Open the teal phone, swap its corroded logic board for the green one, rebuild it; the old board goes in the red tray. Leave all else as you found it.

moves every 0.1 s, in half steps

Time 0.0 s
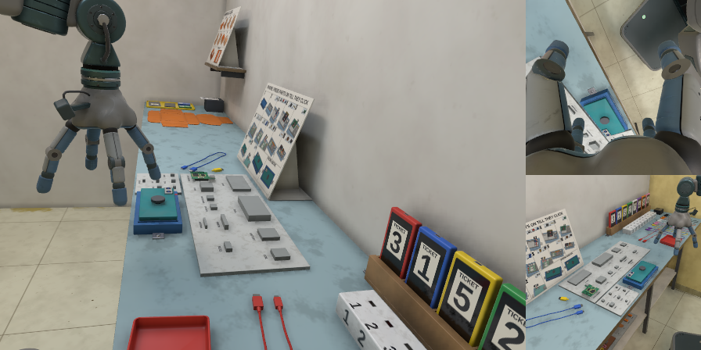C518 R436564406500600500439500579161t500407658i593500658m500593658r407500658e374491370

hold
R502498506500502500500
R504492517500504500500
R511492538500508500500
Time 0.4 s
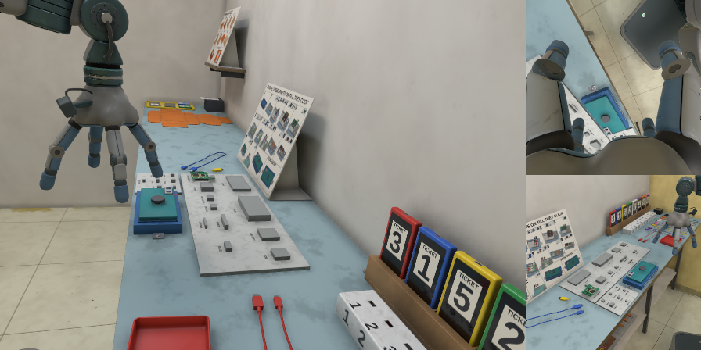C518 R437563409500600500441500581161t500407658i593500658m500593658r407500658e375491370

R519494560500514500500
R527498582500520500500
R531500597500524500500
R532500604500524500500
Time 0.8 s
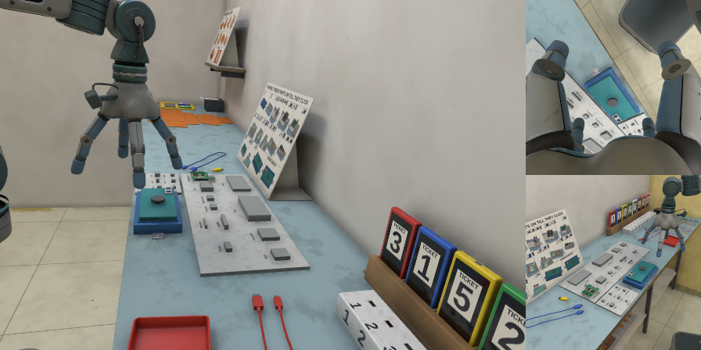C518 R442562427500600499454500589161t500407658i593500658m500593658r407500658e385490380

R533500605502524499500
R531504597502524499500
R526512585502520499500
R519518560502514499500
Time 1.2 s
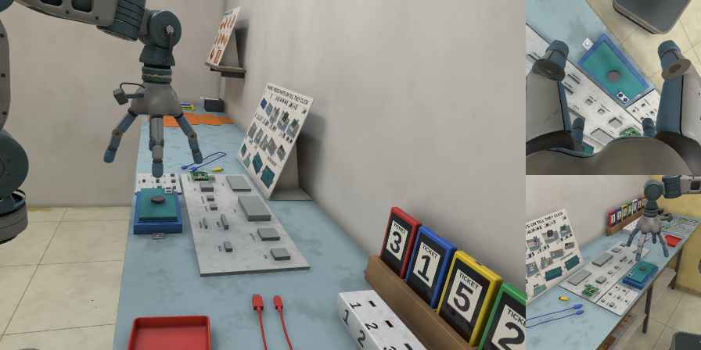C518 R448564446500600499469500595161t500407658i593500658m500593658r407500658e397489395

R510524534502508499500
R503518510
R500510503
R500502500
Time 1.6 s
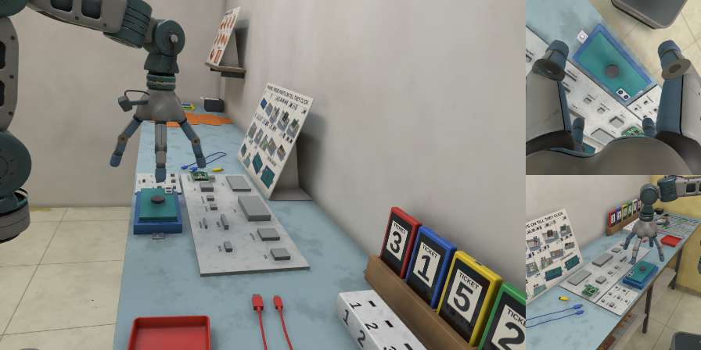C518 R449567449500600500471500596161t500407658i593500658m500593658r407500658e399490398

hold
Rt500501500i499500500m500499500r501500500
R500500500500506500500t500512500i488500500m500488500r512500500
R499504498500514500500
R500510497500528500500t500511500i489500500m500489500r511500500
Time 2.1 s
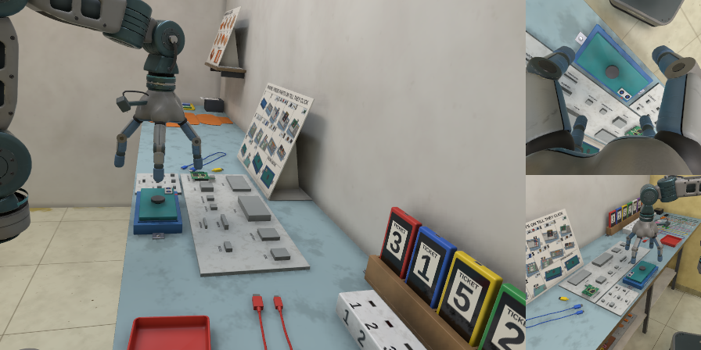C518 R449567449500600500478500598146t500418658i583500658m500583658r417500658e399490398

R500514497500544500500t500510499i490500499m500490499r510500499
R500526497500556500500t500511500i489500500m500489500r511500500
R501542494500564500500t500511500i489500500m500489500r511500500
R501552494500562500500t500512500i489500500m500489500r511500500
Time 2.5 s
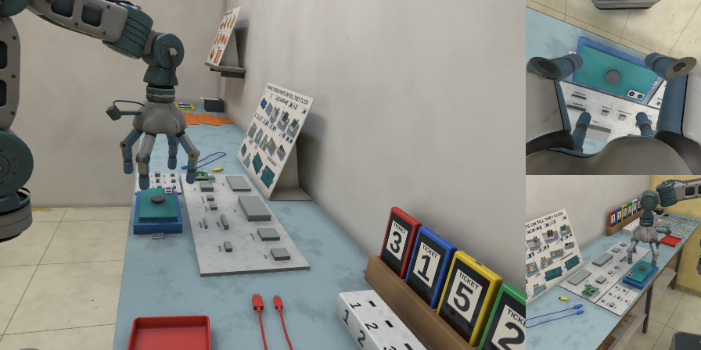C518 R449575448500600500521500598122t500430658i571500658m500571658r429500658e399490399

R499554496500554500500t500511500i489500500m500489500r511500500
R500546497500542500500t500511500i489500500m500489500r511500500
R500532497500528500500t500512500i489500500m500489500r511500500
R502516499502514499500t500512500i489500500m500489500r511500500
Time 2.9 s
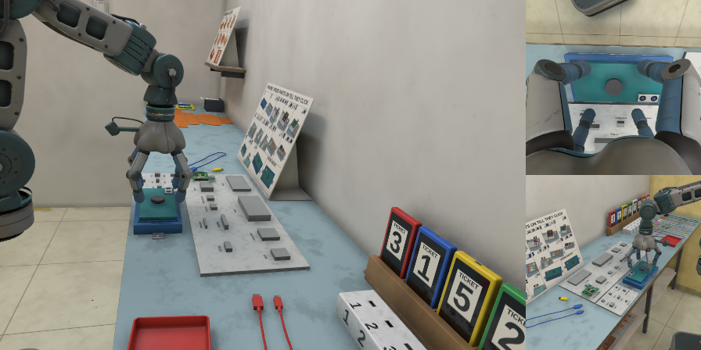C518 R449583447500600500547501588095t500445658i559500658m500559658r441500658e401490402

R499506498t500512500i488500500m500488500r512500500
Rt500512500i488500500m500488500r512500500
R500500500500500500500t500512500i488500500m500488500r512500500
Rt500511500i487500500m500487500r513500500
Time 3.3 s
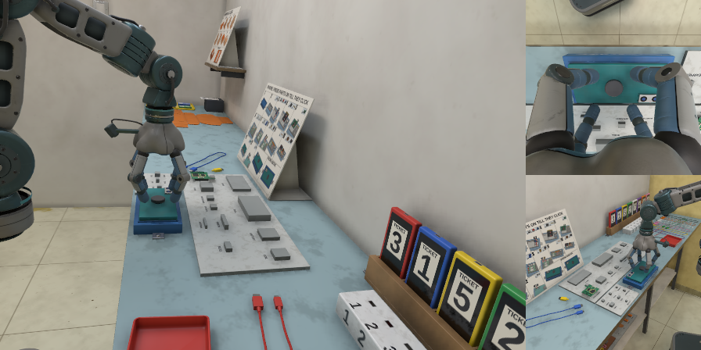C518 R449584447500600500547500588066t500460658i545500658m500545658r455500658e401490402

Rt500506500i488500500m500488500r512500500
R500506500t500504500i494500500m500494500r506500500
R501510502t500503499i496500499m500496499r504500499
R501512502t500509497i489500496m500489496r511500496
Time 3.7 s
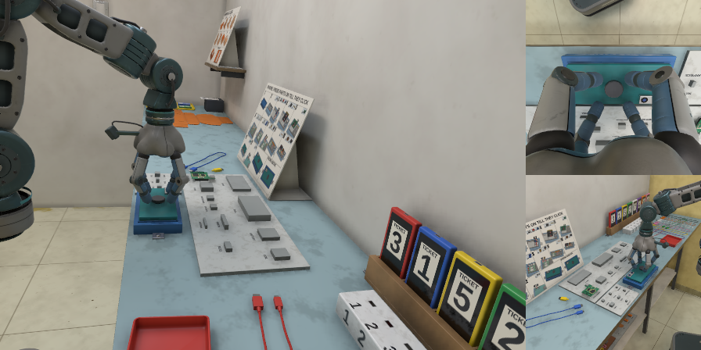C518 R449585447500600500547500588053t500465658i537500658m500537658r463500658e401490402

R500512500t500501500i498500500m500498500r502500500
R500510500t500498501
R500508500
R500508500
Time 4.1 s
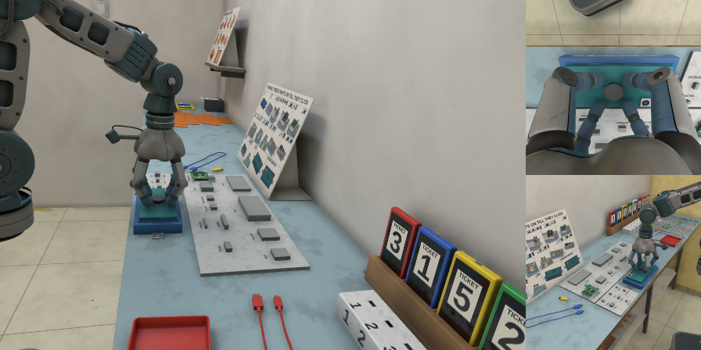C518 R449587447500600500547500588049t500466658i534500658m500534657r466500657e402490403

R500510500i501500500m500501500r499500500
R500500500
hold
hold
hold
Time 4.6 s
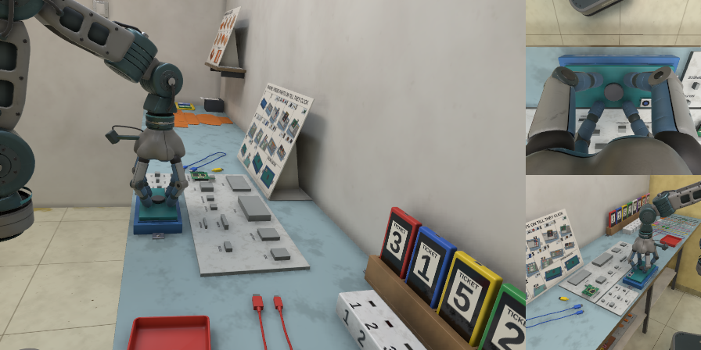C518 R449587447500600500547500588050t500466658i534500657m500535658r465500658e402490403

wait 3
R499502498500502500500t500505500i495500500m500495500r505500500
hold
Rt500505500i495500500m500495500r505500500
Rt500506500i495500500m500495500r505500500
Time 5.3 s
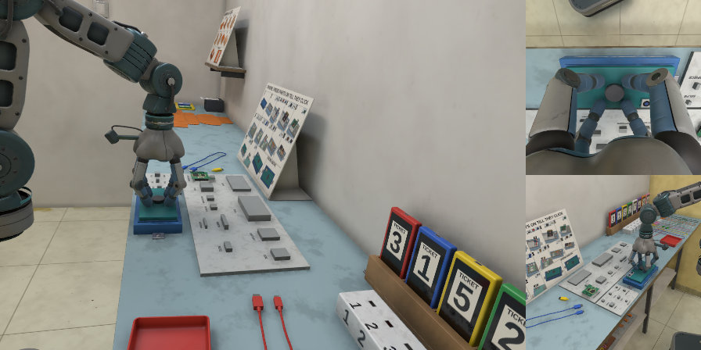C518 R449587447500600500548500588042t500469658i530500657m500530658r470500658e402490403

Ri495500500m500495500r505500500
Rt500506500i495500500m500495500r505500500
Rt500506500i495500500m500495500r505500500
Rt500506500i495500500m500495500r505500500
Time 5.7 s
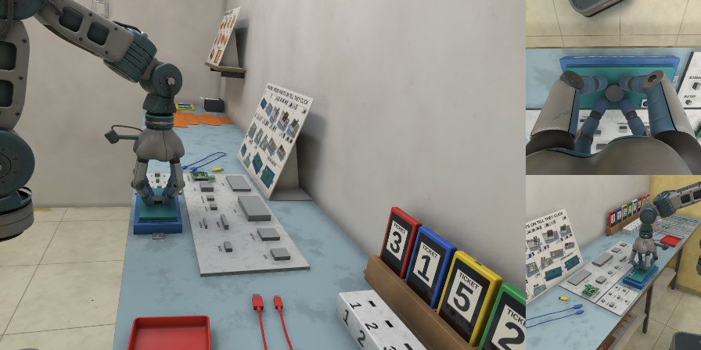C518 R449587447500600500548500588032t500475658i526500658m500526658r475500658e402490403

R501502502t500506500i500500499m500499500r505500500
R501502502t500501500r505500500
R501502502t500510495i485500493m500485493r513500494
Rt500519490i471500486m500471485r526500485
R501500502t500526485i462500477m500462476r535500476
R501498502t500524486m500464477
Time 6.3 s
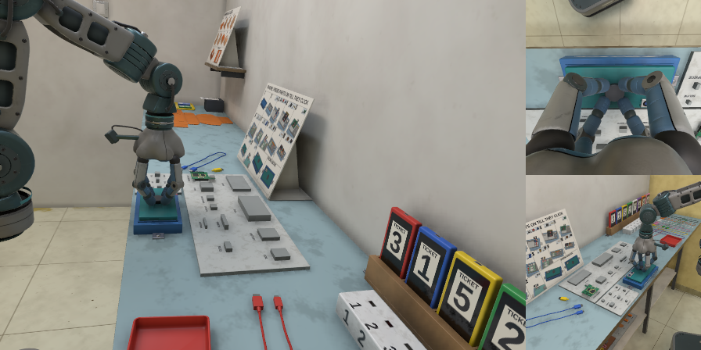C518 R449587447500600500548500588025t500479657i523500657m500523657r480500657e402490403

hold
R500498503
R500496503
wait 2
R501496502
R501494502t500519490i469500482m501468481r528500482
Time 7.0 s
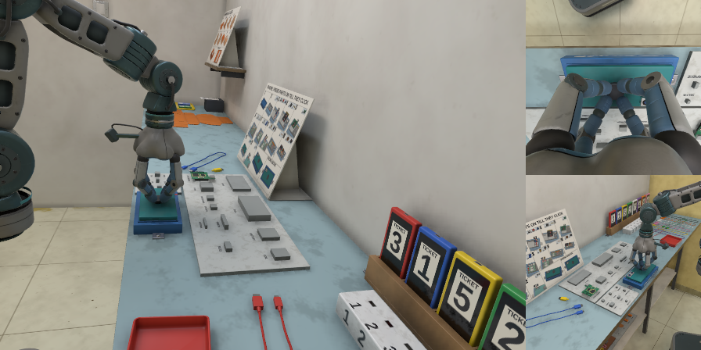C518 R449586447500600500548500588012t500485654i517500655m500516654r486500654e402490402

R500498503t500511494i476501487m501476486r518501489
R500500503t500511494r517500489
R500498503t500512494i478500488m500479488r519500489
R500496503t500513493i477500487m500478487r520500488
R500494503i476500486m500477486r521500487
R501492502t500514492i475500485m500476485r522500486
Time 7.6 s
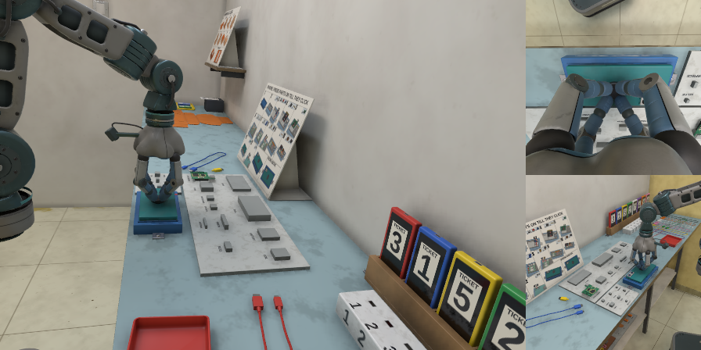C518 R449586447500600500548500588013t500485655i517500655m500516655r486500654e401490402

R501488502t500515491i474500483m500475483r523500484
R501486502500500500500
R500488500t500516490i472500482m500473482r525500483
R500488500t500517490i471500481m500472481r526500482
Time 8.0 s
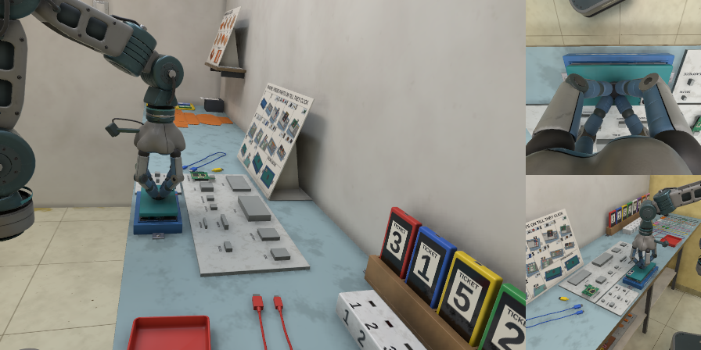C518 R449583447500600500548500588013t500485655i517500655m500516655r486500654e401490402

R498482501
R500480500
R499486498
hold
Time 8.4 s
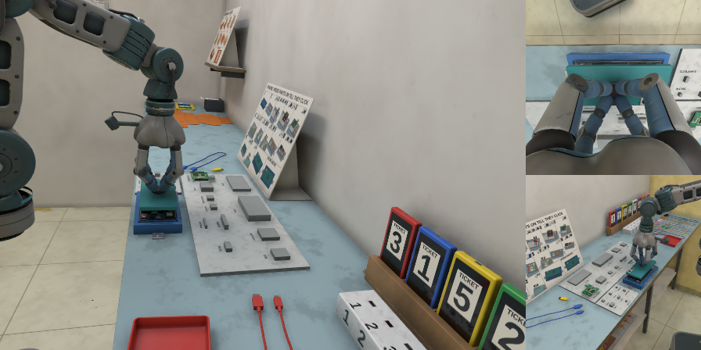C518 R449580447500600500548500588013t500485655i517500655m500517655r486500654e400490401

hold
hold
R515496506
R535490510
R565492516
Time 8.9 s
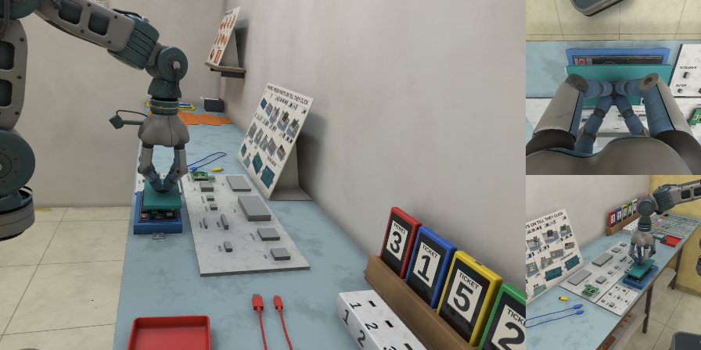C518 R453579448500600500548500588013t500485655i518500655m500517655r486500654e402490403

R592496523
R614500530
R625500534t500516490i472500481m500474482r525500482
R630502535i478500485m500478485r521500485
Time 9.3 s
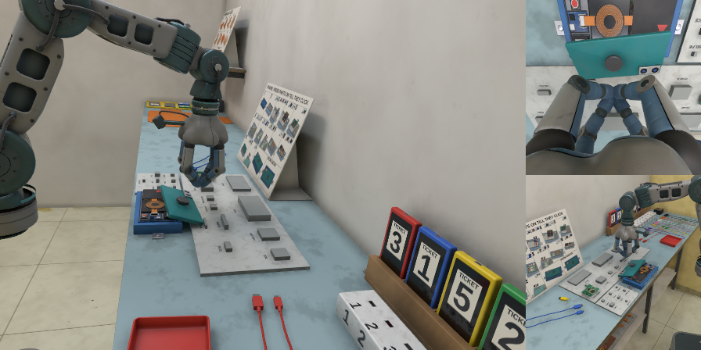C518 R475578454499600500548501588001t500490652i510500652m500510652r491500652e418496415

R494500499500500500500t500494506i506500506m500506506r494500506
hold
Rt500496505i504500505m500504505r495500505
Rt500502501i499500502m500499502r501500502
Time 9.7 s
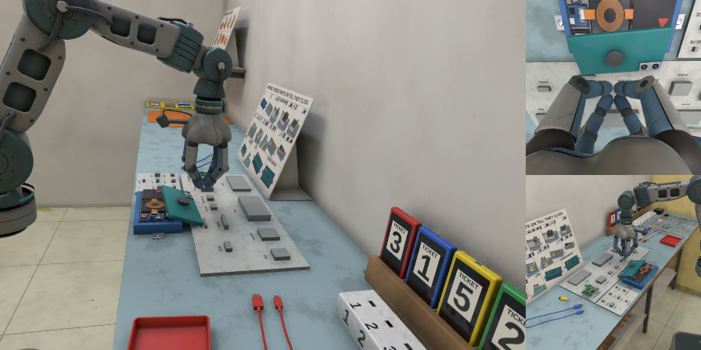C518 R474577454499600500548500588011t500485657i514500657m500514656r487500656e417495415

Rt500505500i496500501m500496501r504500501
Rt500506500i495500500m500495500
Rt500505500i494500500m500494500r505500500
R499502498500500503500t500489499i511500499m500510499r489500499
